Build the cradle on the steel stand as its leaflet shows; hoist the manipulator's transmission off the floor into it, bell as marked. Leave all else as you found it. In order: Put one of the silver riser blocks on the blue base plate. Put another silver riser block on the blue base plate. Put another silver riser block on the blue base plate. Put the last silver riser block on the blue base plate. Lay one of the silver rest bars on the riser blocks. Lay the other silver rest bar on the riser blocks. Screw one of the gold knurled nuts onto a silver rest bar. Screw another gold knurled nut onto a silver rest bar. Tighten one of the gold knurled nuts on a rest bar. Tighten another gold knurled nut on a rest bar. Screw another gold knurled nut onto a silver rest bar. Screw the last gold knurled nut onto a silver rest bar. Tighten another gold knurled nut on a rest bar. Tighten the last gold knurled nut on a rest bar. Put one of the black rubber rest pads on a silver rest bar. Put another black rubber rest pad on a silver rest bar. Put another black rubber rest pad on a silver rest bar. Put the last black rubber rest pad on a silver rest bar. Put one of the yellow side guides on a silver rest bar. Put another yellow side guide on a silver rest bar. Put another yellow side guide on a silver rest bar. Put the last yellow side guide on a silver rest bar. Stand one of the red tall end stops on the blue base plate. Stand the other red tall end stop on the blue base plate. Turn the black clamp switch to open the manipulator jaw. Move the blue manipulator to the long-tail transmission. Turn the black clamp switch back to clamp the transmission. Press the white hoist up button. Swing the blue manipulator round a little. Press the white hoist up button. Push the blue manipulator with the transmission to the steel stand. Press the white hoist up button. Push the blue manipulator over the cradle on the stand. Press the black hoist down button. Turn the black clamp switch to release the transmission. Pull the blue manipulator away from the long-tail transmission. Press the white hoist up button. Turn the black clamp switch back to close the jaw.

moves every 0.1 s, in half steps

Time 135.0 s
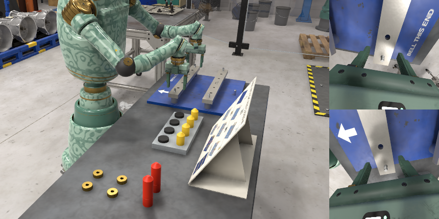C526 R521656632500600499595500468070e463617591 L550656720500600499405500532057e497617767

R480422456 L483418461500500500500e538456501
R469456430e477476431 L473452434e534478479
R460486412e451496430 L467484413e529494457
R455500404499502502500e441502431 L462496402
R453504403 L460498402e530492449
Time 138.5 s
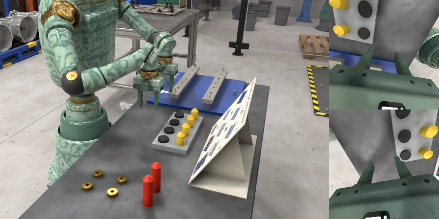C526 R489647547500600499594500467054e424611520 L504647592500600499405501533054e495609663

B503444500
B503442500
B503441500
B504439500
B504438500
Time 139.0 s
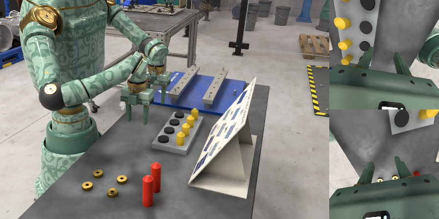C526 R480647516500600499594500467054e416611488 L495647561500600499405501533054e486609631

B503439500
B503438501
B503440500
B504439500
B504441500
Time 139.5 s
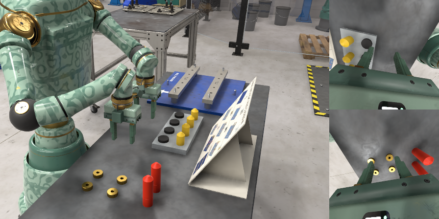C526 R471647483500600499594500467054e407611456 L486647528500600499405501533054e477609598

B503442500
B503445500
B503448501
B503450500
B502454500
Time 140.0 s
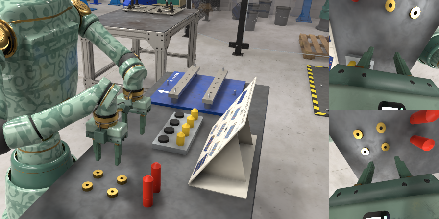C526 R463647454500600499594500467054e399611427 L478647499500600499405501533054e469609569

B502457500
B502462500
B502466500
B502470500
B502475500
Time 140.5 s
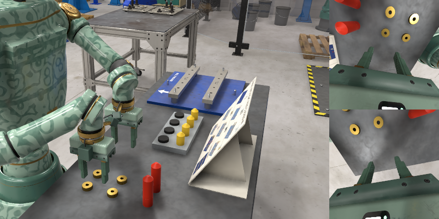C526 R457647434500600499594500467054e393611407 L473647479500600499405501532054e464609549

B501479500
B501484500
B501490500
B500494500
hold
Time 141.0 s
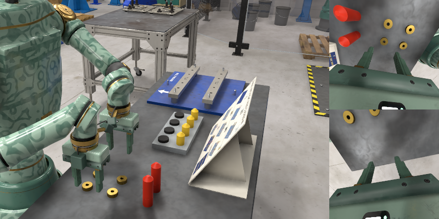C526 R456647426500600499594500467054e391611399 L471647472500600499405501532054e461609542

hold
hold
hold
hold
L500540504
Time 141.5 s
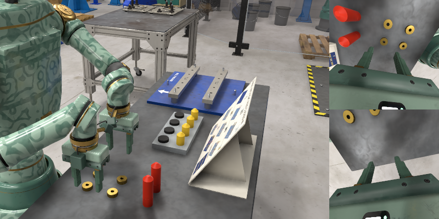C526 R455647426500600499594500467054e391611399 L471648471501600499405501532054e461609542

L501582509
L502598511
L502594511
L499582508
L500570504
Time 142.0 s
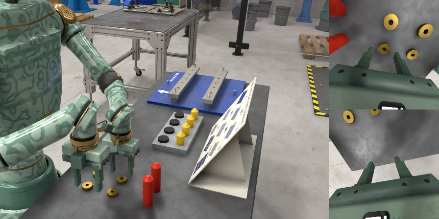C526 R455647426500600499594500467054e391611399 L471673474500600500405500532054e454620544

L499548502
L498530499
L500512500
hold
hold
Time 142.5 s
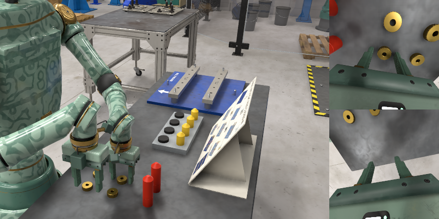C526 R455647426500600499594500467054e391611399 L471678474500600499405501533054e452621544

L498500499500500500460
L498500499500500500460
L500500500500500500464
hold
L499492502
L499458502
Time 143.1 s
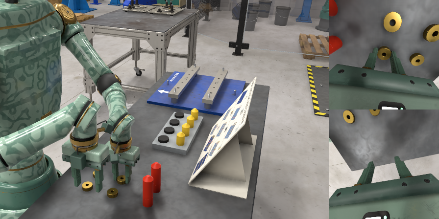C526 R455647426500600499594500467054e391611399 L471678474500600500405500533033e452621544

L500420500
L500404500
R502498507 L499404502
R510500540 L500402504
R520500576 L505404510
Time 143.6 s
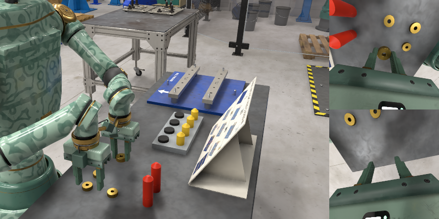C526 R456647430500600499594500467054e394611400 L471654474501600499405501532033e459614545

R526498591501500498500e556506538 L511418532
R527496593e556508545 L519434556e555446553
R527498593e557506547 L526462578
R525498586e553504548 L531488589
R514498552 L532502591
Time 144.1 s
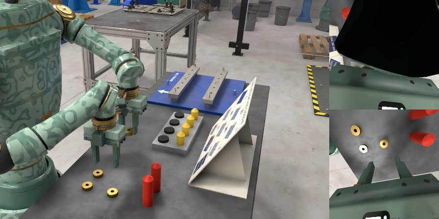C526 R464647455500600499594499467054e409612412 L477640491501600499405501532033e471605561

R503498516 L528504583
R498498499503500499500 L515502551
L504500518
hold
hold
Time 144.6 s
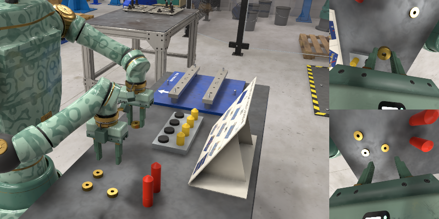C526 R464647457501600500594499467054e410612413 L481641502500600499405500533033e472605572

R502540501
R506582502
R506598502 L500500500
R504594501e469554544
R500584500e471542536
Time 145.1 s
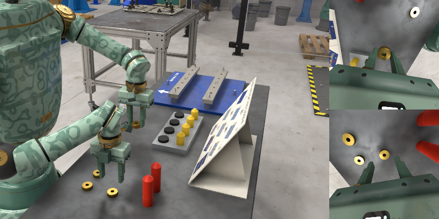C526 R466666457500600500594500467054e404625422 L481641502500600499405500532033e472605572

R500570500498498499500e479530526
R500548500
R500528500
R498512499
R498504499
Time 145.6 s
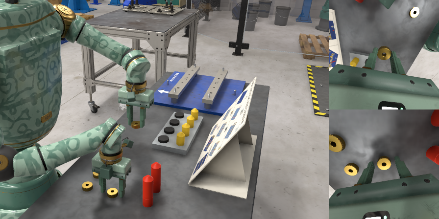C526 R466678457500600500595500468054e401629426 L481641502500600499405500533033e472605572

hold
R500500500500500500460
R499498502500500500460
R499498502500500500460
R500498500500500500490
